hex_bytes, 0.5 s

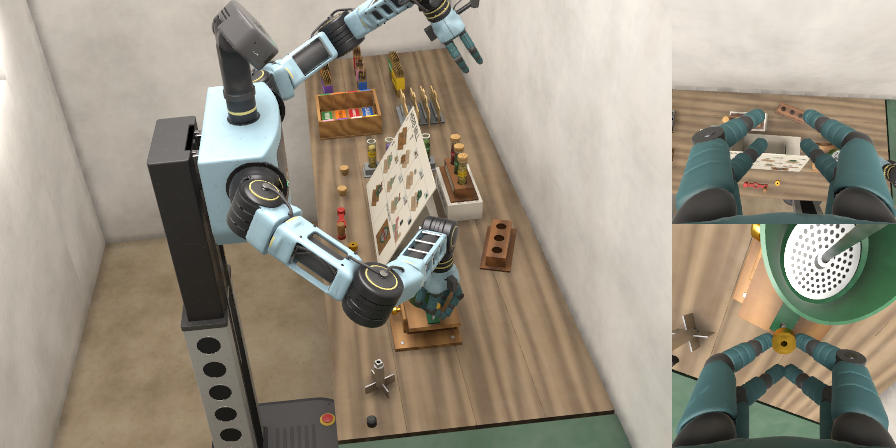R 138 1252 1317, 0 100 0, 83 0 56, 18, tips 19 -17 130, 19 17 130, -19 7 127, -19 -6 127. L 245 822 1705, 50 87 6, 11 0 -99, 39, tips 19 27 131, 19 -28 131, -19 -27 131, -19 27 131. Base. Camera 2175, -5 60 80, 100 8 0

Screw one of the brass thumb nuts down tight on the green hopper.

83080787A7FD7F3801F72800800800800800800800800800800800800800800800800800800A77800800800800800800800800800800800800800800800
